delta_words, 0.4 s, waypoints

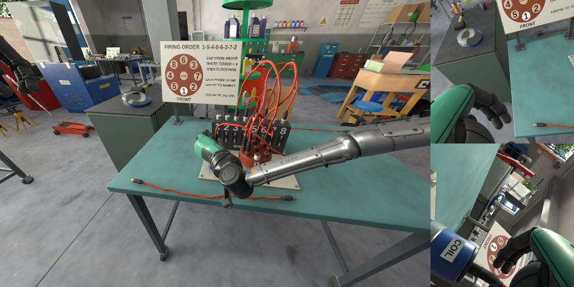R -4 276 415, 27 11 96, -96 0 27, 20, tips 16 29 124, 23 64 125, 7 64 125, -10 41 60, -22 40 55. L -349 64 265, 30 95 -6, 18 -12 -98, 24, tips 15 -27 124, 23 -66 125, 7 -66 125, -10 -40 66, -22 -39 60. Base. Head 0 22. Camera 1226, 0 57 82, 100 0 0

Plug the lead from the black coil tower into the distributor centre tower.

R right 19 up 54 near 72 tipnear 10 cw 13 tipright 1 open 3t500500500i500502500m500502500r500499505l501499505 L right 0 tipaway 0 close 1t500500500i500500500m500501500r500500500l501500500 B500501500 E501500
